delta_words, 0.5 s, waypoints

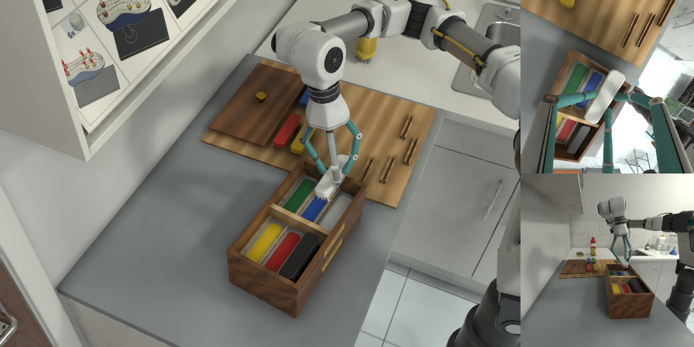R 158 920 829, 19 98 -11, 83 -22 -51, 33, tips 0 -29 200, 15 12 198, -17 12 198. Base. Camera 1087, 0 74 67, 100 0 0

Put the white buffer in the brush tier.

R right 1 down 2 near 37 tipnear 2 cw 1 tipright 2 close 15t500506498i497496499m502497499 B500500500
